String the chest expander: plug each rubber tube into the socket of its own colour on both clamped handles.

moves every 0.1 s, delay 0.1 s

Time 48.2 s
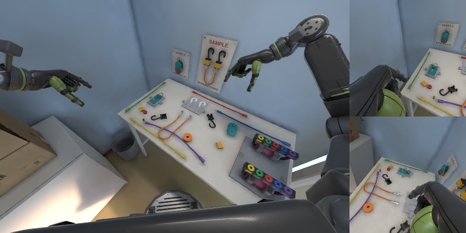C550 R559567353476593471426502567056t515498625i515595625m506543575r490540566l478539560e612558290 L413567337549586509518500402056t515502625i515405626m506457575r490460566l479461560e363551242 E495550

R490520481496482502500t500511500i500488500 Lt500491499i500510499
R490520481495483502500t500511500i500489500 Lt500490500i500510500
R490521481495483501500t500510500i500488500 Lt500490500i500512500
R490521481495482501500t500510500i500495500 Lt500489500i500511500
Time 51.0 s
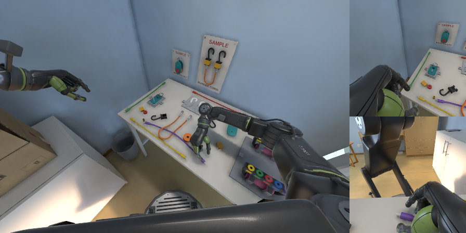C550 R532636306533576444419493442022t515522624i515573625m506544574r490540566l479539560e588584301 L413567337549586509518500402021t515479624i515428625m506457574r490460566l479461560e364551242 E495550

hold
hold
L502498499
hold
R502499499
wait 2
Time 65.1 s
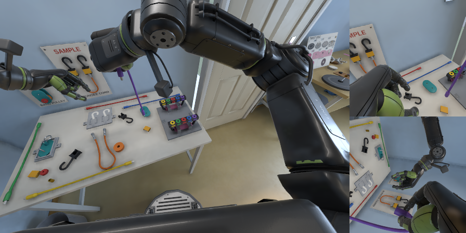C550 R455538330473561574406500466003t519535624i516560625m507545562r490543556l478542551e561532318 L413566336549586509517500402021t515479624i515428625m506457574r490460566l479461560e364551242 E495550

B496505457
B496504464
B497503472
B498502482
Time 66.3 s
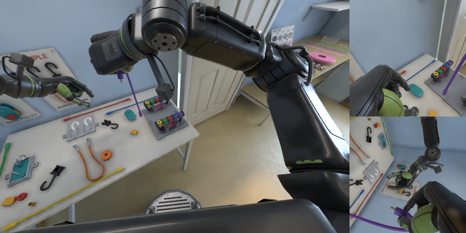C550 R455540327471562573407500463003t519535624i516560625m507545562r490543556l478542551e561533318 L415576334547588507515500401021t515479624i515428625m506457574r490460566l479461560e364551239 E495550

R502510479500496500500 L506533493500503503500
R502512475500494500500 L506534493499503503500
R502515472500493500500 L506533492499502503500
R502519471500493500500 L506533492500502503500
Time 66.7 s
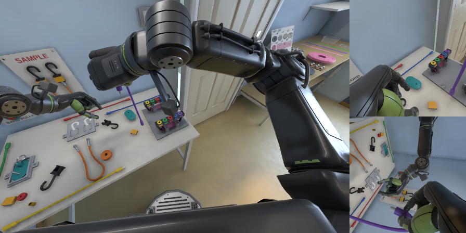C550 R455544319466562571410500457003t519535624i516560625m507545562r490543556l478542551e562535318 L417590332544589505511500401021t515479624i515428625m506457574r490460566l479461560e363552237 E495550

R502520475500495500500 L506533493500503503500
R501518482500496500500 L506534493500503503500
R501517490 L507533493500502503500
R501516495 L508532493500502503500
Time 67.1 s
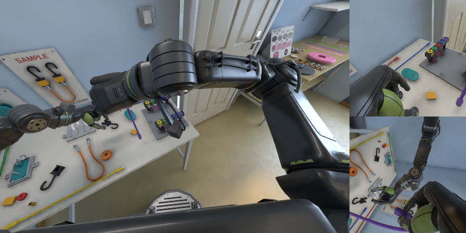C550 R455554309461562568413500450003t519535624i516560625m507545562r490543556l478542551e562541319 L419606329540591503507500400021t515479624i515428625m506457574r490460566l479461560e364554236 E495550

R502512497 L510530494500502502500
R502509498 L511528495500502502500
R501509498 L513525497
R501509499 L515522498500501501500
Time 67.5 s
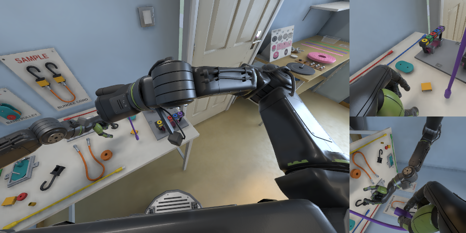C550 R455559309461562568413500451003t519535624i516560625m507545562r490543556l478542551e562545319 L423619327538592502504500400021t515479624i515428625m506457574r490460566l479461560e364559239 E495550

R501510499 L516521498
R501510499 L517520499
R501510499 L518519500
R501509499 L517517500e505513511
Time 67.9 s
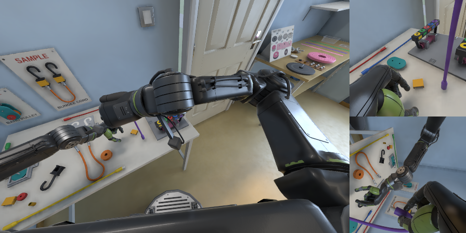C550 R455563309461562568413500451003t519535624i516560625m507545562r490543556l478542551e562548319 L430628327538593501503500400021t515479624i515428625m506457574r490460566l479461560e366566243 E495550

R502506499 L511510500
hold
R501499498
hold
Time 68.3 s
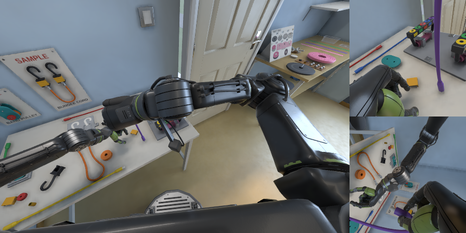C550 R455566309461562568413500450003t519535624i516560625m507545562r490543556l478542551e562550319 L432631327538593502503500400021t515479624i515428625m506457574r490460566l479461560e367568245 E495550

hold
hold
hold
hold
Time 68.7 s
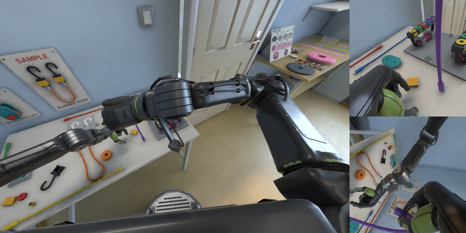C550 R455565309461562568413500450003t519535624i516560625m507545562r490543556l478542551e562550319 L432631327538593502503500400021t515479624i515428625m506457574r490460566l479461560e367568245 E495550

L513505503499500497500t500496500i500504500
L525511506497500495500i500504499
L530513507497500494500t501488498i501512498m500500498r500499498l500500498
L529511507498500495500t500496499i500505499m500499500r500499500l500501500
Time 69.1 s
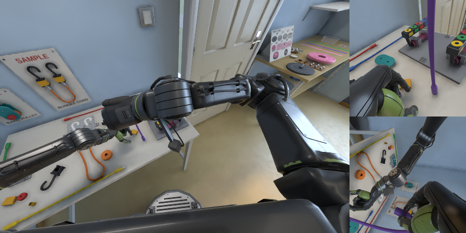C550 R455565309461562568413500450003t519535624i516560625m507545562r490543556l478542551e562550319 L441635329543590499503497400013t515473624i515434625m506457574r490460566l479461559e370574250 E495550

L526507504499500496500t501489497i502511497m500500498r500500498l500500498
L523504501t499504501i499495501m500500501r500500501l500500501
L520502500
Rt498512496i501490497 L519501500500500500500
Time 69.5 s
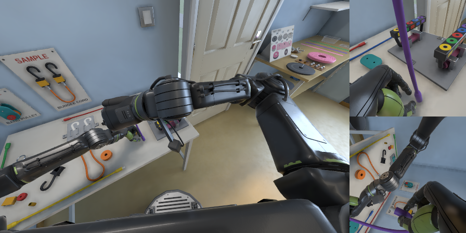C550 R455565308461562568413500450003t519535624i516560625m507545562r490543556l478542551e562550319 L450638330546589498503496400010t515471624i515435625m507457574r490460565l478461559e374581254 E495550

L512500500t500503501
L505499499
hold
hold
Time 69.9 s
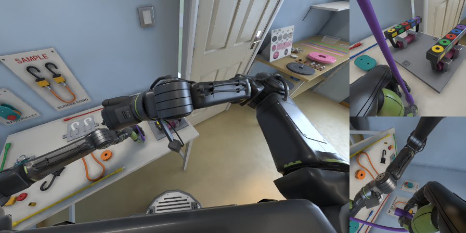C550 R455565308461562568413500450002t517536624i515561625m507545562r490543556l478542551e562550319 L453638330546589497503496400015t515474625i515432625m507457574r490459566l478461560e376582256 E495550

hold
L500499500t500494500i500504500
Rt501511496 Lt500493500
L500498500i500504500
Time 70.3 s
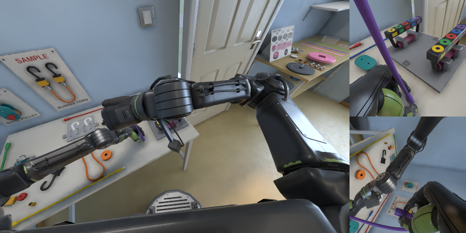C550 R455565308461562568413500450002t517536624i515561625m507545562r490543556l478542551e562550319 L453638330546589498503496400009t515470625i515435625m507457574r490459566l478461560e376582256 E495550

L500498500t500495500i500504500
Lt500495500i500504500
Lt500495500i500505500
L501499499t501494498i501506498
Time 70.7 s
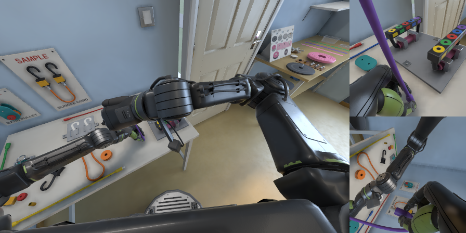C550 R455565308461562568413500450002t518536624i515561625m507545562r490543556l478542551e562550319 L453638331546589498503496400003t515466625i515438626m507457574r490459566l478461560e375582256 E495550

Lt502481493i503519493m500500497r500500498l501500498
Lt504470485i506529485r500500497
Lt504467483i506531484m500500497l501499497
Lt504470486i506529486m500500497r500500497
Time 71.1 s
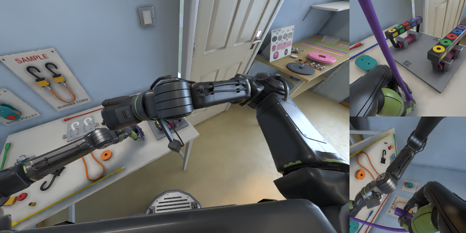C550 R455565308461562568413500450002t518536624i515561625m507545562r490543556l478542551e562550319 L453638331546589498503496400000t515463624i516440625m507457571r490459563l479461557e375582256 E495550

Lt502478491i504522491m500500497r500500497l501500498
R503499500 L501498500t501486495i502515495m500500497r500500497l500500498
R511499503500502500500 L502490505500499501500t502485495m500500497r500500497l500500498
R521500508500505500500 L503480511500497501500m500500497l500500498
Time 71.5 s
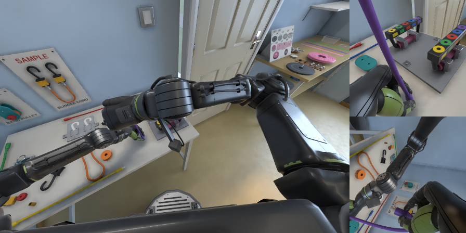C550 R457565309462562569413500451002t518536624i515561625m507545562r490543556l478542551e564550319 L453637332546589498504495400001t514464624i516439625m507456568r490460560l479460555e376582257 E495550

R534501514500509500500 L506468519501496501500m500500497r500499497l500499498e504493518
R544502517501512500500 L506461524501495502500
R546503520501513500500 L507457526500494503500m500499498l500499498
R544506521500513500500t501512496i502488496 L506457527500493503500m500499498r499499499
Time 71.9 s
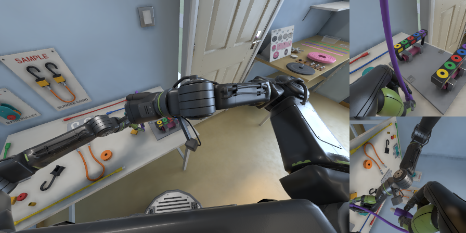C550 R473567317473561574406500466002t518536624i515561625m507545562r490543556l478542551e579551315 L455622341543590502511496401001t514464624i516440625m507456564r490459557l478459552e378579265 E495550

R539511523500512500500t501511497i502489497 L506459528501494502500
R534516525500511500500 L507462529501495502500
R527521526500510500500 L510469531501495502500r500499499l500499499
R523525527500510500500t500511496 L512477535501495502500
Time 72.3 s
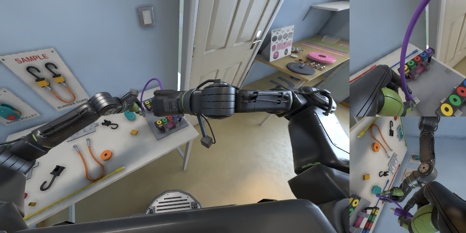C550 R488573328485562577402500482002t518536624i516561626m507545562r490543556l478542551e592557308 L457606355540591506520498402002t515464624i516440625m507455563r490458556l478459551e385576278 E495550

R517527527500509499500 L513488536500496501500e525494530
R513529527500508499500 L514495537501497501500e527495528
R510530526501507500500 L515500537501498501500t503481493i503518493e529497526
R510530526501507500500 L516503537501498501500t504477491i504521491
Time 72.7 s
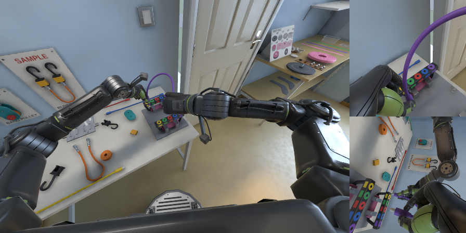C550 R494584339494562578400500493002t518536624i516561626m507545562r490543556l478542551e595562304 L462603369538592508524498403002t515464624i516440625m507455563r490457556l478458551e393574287 E495550

R509531526500507500500 L516504537501497501500t504474489i504525489
R509530526500507500500e499514496 L516503537t505471487i505527487
R509530525500507500500e498513497 L515504536501498501500t505469485i504531484
R509529525501507500500e497514497 L514504535501498501500t507469484i503532483
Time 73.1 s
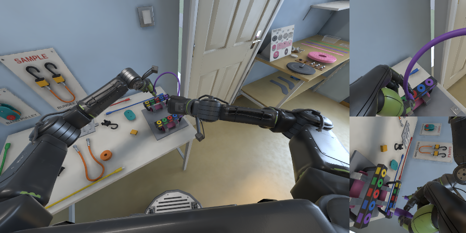C550 R498599352504562578400500505002t518536624i516561626m507545562r490543556l478542551e596571301 L470605387537593509527499404000t513463624i517440625m507455563r490457556l478458551e411572299 E495550

R507524521501505500500 L512503529501498501500
R505517514500504500500 L509501521t508468484
R502508506500502500500 L504501510501499500500
Lt506471486i506529486
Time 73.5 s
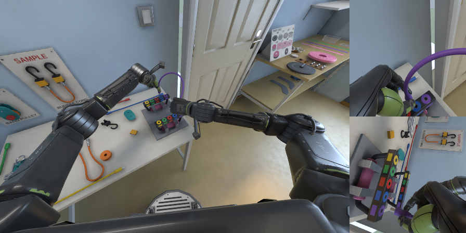C550 R501608359508562578401500511002t518536624i516561626m507545562r490543556l478542551e594575300 L474606397536593510529500404000t515463624i516440625m507455563r490457556l478458551e421570304 E495550

Lt504479491i504521491m500499499r500499499
Lt503486495i502514495
hold
hold
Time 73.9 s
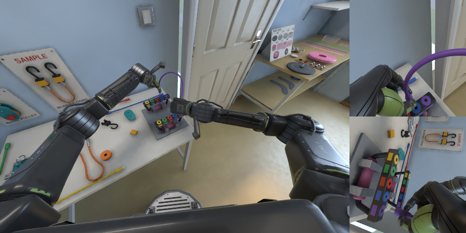C550 R501607359508562578401500511002t518536624i516561626m507545562r490543556l478542551e595575300 L474606397536593511529500404002t516464624i516440625m507454562r490457555l478458550e421570304 E495550

R499498500 L499499499
hold
hold
R499499499 L499499499
hold
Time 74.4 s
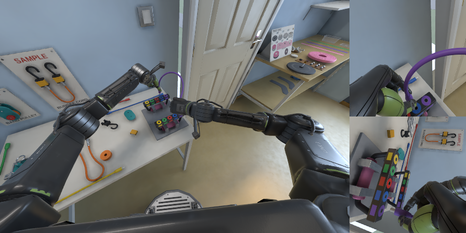C550 R500607359508562578401500510002t518536624i516561626m507545562r490543556l478542551e594574301 L473606398536593511529500404002t517464624i516440625m507454562r490457555l478458550e421570304 E495550

hold
R502505499504500498500 L506502501
R504511500507500496500 L512505503501500499500
R504511500505500496500 L515507504
R502506500 L514507504502500500500
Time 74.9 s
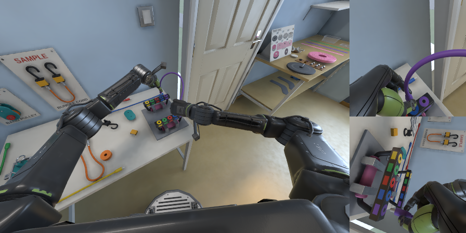C550 R502610360510557582401503511002t518536624i516561626m507545562r490543556l478542551e594577299 L477608399537592512529500404002t517464624i516440625m507454562r490457555l478458550e425571305 E495550

R500504499 L513507503502500500500
R499504499 L510507502t501485495
R500504499 L506505501501500499500
R500504498 L502504500
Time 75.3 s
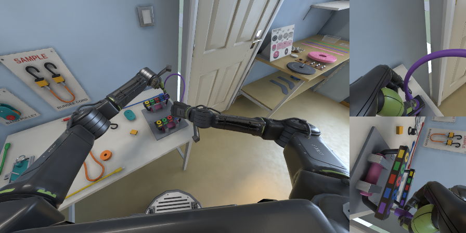C550 R502612360511556582401503511002t518536624i516561626m507545562r490543556l478542551e594578299 L482611401537592513529502404002t516464624i516440625m507454562r490457555l478458550e429571305 E495550

R500502498 L499504499
R500501499t501511496i502487495 L499504498
R500501499500500500500t502514495i502484494 L499504499
Rt502517494i503482494 L499505499
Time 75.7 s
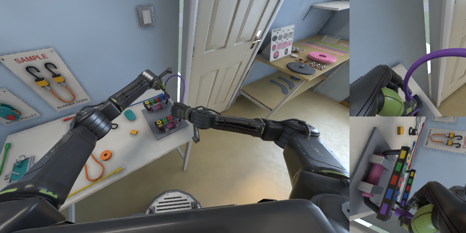C550 R502613360511556582401503511002t518536624i516561626m507545562r490543556l478542551e594579299 L482613401537592514529503404002t516464624i516440625m507454562r490457555l478458550e430572305 E495550

Rt502519493i503481493 Lt501482493i503518493m500500501
Rt502522491i504478491 L499503499t501478491i504522491r500500501
Rt502524490i504476490 Lt501475489i504525489
Lt502472487i506527487
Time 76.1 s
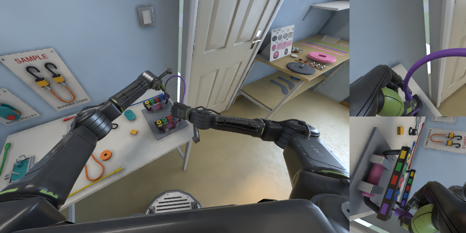C550 R502613360510555583401503510002t519536624i515560625m507545562r490543556l478542551e594579299 L482614402537592514529503404001t516464624i516440625m507454563r490457555l478458550e431573305 E495550

Rt502523490i502475489 Lt502470485i505530484
Ri497474487 Lt502469485i504532483
Lt503469485
R502500500t505522490i500475488
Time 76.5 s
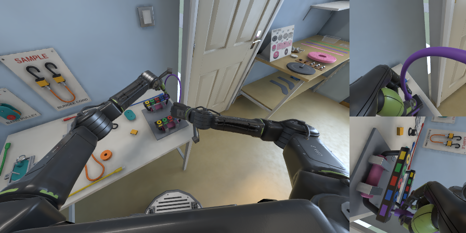C550 R502614360510556582401503510000t517537624i519560625m507545562r490543556l478542551e594579299 L483614402537592514529503404000t516463624i516440625m507454563r490457556l478458550e431573305 E495550

Rt506523490i502477490
L499499498
Rt505524489i504479491 L499496498
L498493499
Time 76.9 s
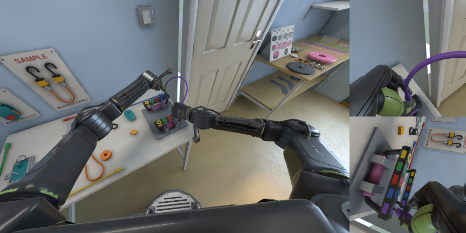C550 R502614360511556582401503511001t519536624i516559625m507545562r490543556l478542551e594579299 L482614401537592514529503404000t515463624i516440625m507454563r490457556l478458550e430573305 E495550

L498490499t503476490i504525489m500500499r500500499
L496490498t502484494i502517493
L493491496t502487496i502515495
L491492496t502486495e491495500
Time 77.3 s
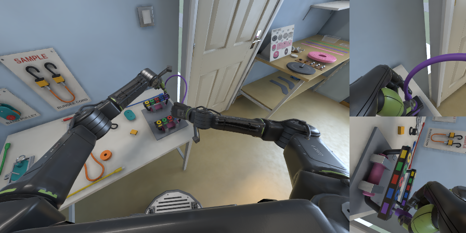C550 R502614360511556582401503511001t519537624i517559625m507545562r490543556l478542551e594579299 L481611401537592514529503404001t515463624i516440625m507454562r490457556l478458550e428572305 E495550

L491493496
hold
L498498498
hold
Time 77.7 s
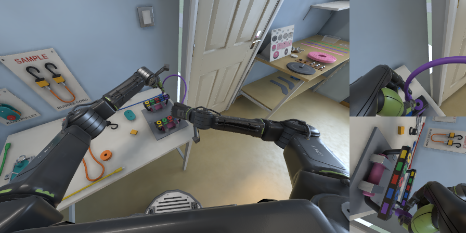C550 R502614360511556582401503511001t519537624i517559625m507545562r490543556l478542551e594579299 L479609400537592514529502404002t515464624i516440625m507454562r490457555l478458550e426571305 E495550

hold
hold
L505503501500500498500
L511507503501500497500
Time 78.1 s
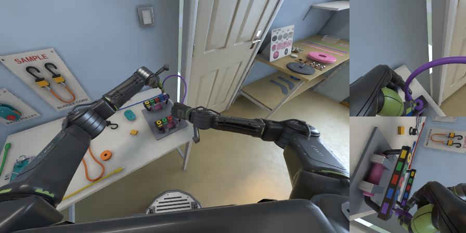C550 R502614360511556582401503511001t519537624i517559625m507545562r490543556l478542551e594579299 L479609400537592514529502404002t515464624i516440625m507454562r490457555l478458550e426571305 E495550

L509508502
L504506501
L500505499500500499500
L499505499
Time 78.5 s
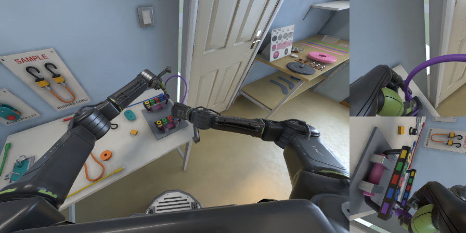C550 R502614360511556582401503511001t520537624i517559625m507545562r490543556l478542551e594579299 L482613401540591514529502404002t515464624i516440625m507454562r490457555l478458550e429573305 E495550

L499505499
L499505499
L499504499t503484494i503517493m499500501
Lt503481493i503520492
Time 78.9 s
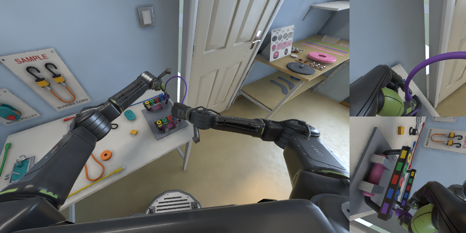C550 R502614360511556582401503511001t520537624i517559625m507545562r490543556l478542551e594579299 L482614402540590514529502404001t516464624i516440625m507454562r490457555l478458550e430573305 E495550

Lt503477491i504523490
Lt502474489i504526488
Lt503469486i506530485
L498499498t503468484i506531483
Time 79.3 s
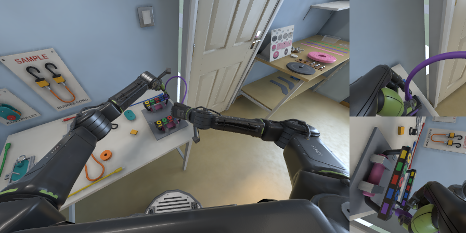C550 R502614360511556582401503511001t520537624i517559625m507545562r490543556l478542551e594579299 L482614402540590514529502404000t516463624i516441625m506454563r490457555l478458550e430573305 E495550

L498496498
L498493499t504470485i506531483
L498491499t503476490i504526488m500500499
L496490498t501484494i502515494
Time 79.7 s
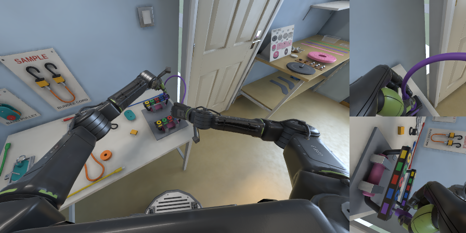C550 R502614360511556582401503511001t519537624i517559625m507545562r490543556l478542551e594579299 L482613401540591514529502404000t516457622i517448622m506454563r490457555l478458550e429572305 E495550

L493491497t502488495i502510496
L491492496t500503503i499495503m500502508r500503507l501503506
L490493496t500501502i499497502m500502512r500503511l501503509
L494495497i499499502
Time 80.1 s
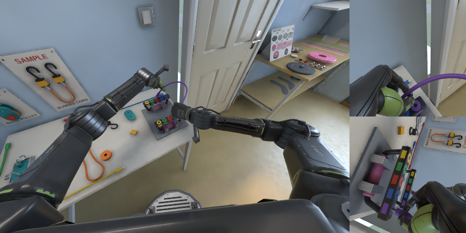C550 R502614360511556582401503511001t519537624i517559625m507545562r490543556l478542551e594579299 L479610401540591514529502404000t515458624i517444625m506456566r490459559l479460554e427572305 E495550

Lt500496500i500503500
Li501505500
L499499499t500496500i501506499
Lt500495499i501506499
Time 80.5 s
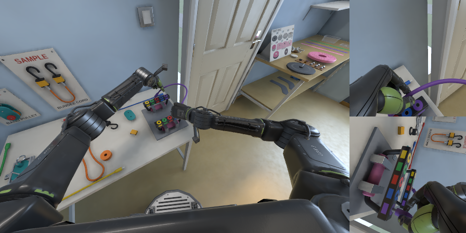C550 R502614360511556582401503511001t519537624i517559625m507545562r490543556l478542551e594579299 L479609400540591514529502404000t515458625i516444626m506456574r490460566l479461559e425572304 E495550

Lt501486495i502515495m500500499r500500499l500500499
Lt503473488i505528487m500500497r500500497l500500497
Lt505462480i508537479l501500497
Lm500500497r500500497
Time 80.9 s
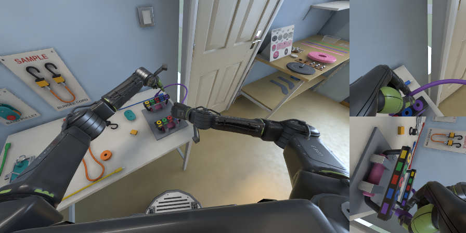C550 R502614360511556582401503511001t519537624i517559625m507545562r490543556l478542551e594579299 L478609400540591514529502404000t515456625i516447626m506456571r490460564l479461557e425572304 E495550

Lt504465481m500500497r500500497l501499498
Lm500500497r500500497l500500498
Lt504466482i507534481l500500498
R499497500 Lt503478489i505523488m501500500r499500500l501500500
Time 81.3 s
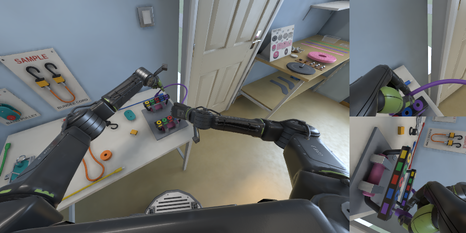C550 R502614360511556582401503511001t519537624i517559625m507545562r490543556l478542551e594579299 L478609400540591514529502404000t515456625i516447626m506456568r490460561l479461555e425572304 E495550

R499493499 Lt501503498i501500498m500500504r500500502l500500503
R499488499 Lt500520500i499483500m500500506
R499483499t501520492i502481492 Lt500524500i499480500m500500502r500500502l500501503
R497472497500499500500t494508497i501489496 Li498482501m500500502r500500502l500500502
